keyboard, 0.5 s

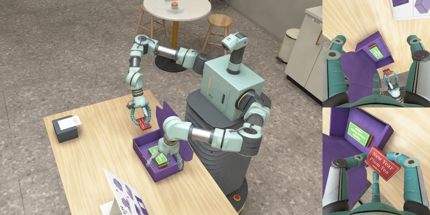R -44 1194 1214, 23 87 -44, -40 50 77, 55, tips 0 -34 146, 32 17 147, -32 17 147. L 61 1095 890, -11 98 18, -87 0 -49, 142, tips 0 82 146, 71 -41 147, -71 -41 146. Base. Camera 2127, 3 67 74, 100 -4 0

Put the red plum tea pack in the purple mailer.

R> d52 f20 s98 q1 x15 index -3 0 -1 middle 2 0 -1 L> s1
